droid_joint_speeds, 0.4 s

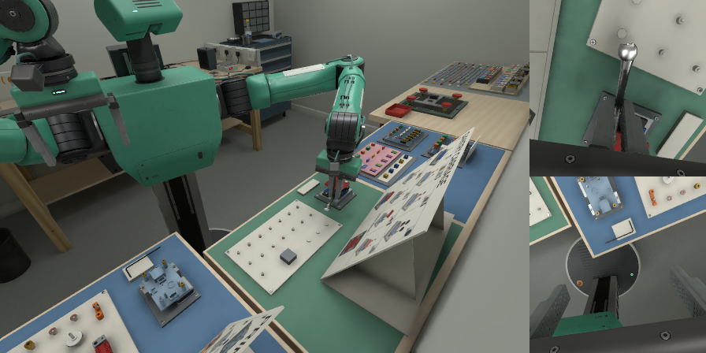R joints 125 46 -79 121 -49 106 -97, 363 -177 341, 0 0 -100, 0 -100 0, 110. L joints 109 70 -110 121 94 -85 -13, 475 349 66, 0 0 -100, -89 -45 0, 8. Torso joints 556. Camera 891 -115 556, -71 40 -58, 52 85 -5

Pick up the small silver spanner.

[0.00, 0.00, 0.00, -0.01, 0.00, 0.00, 0.00, 0.00, 0.07, 0.02, -0.06, 0.07, 0.01, 0.02, -0.49, 1.00, -0.003]
